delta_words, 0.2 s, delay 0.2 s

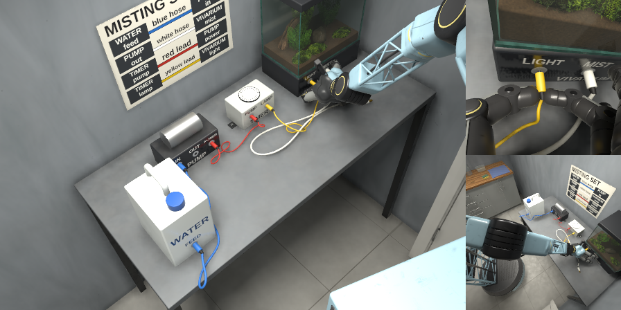R 199 1068 1146, -24 62 74, 84 -24 48, 3, tips 0 -17 159, 30 94 176, 0 10 159, -30 95 176. Camera 1106, -6 78 63, 100 8 0

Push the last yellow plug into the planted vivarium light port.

R right 4 up 2 near 3 tipaway 0 close 3t500516490i500500500m500477485r500500501
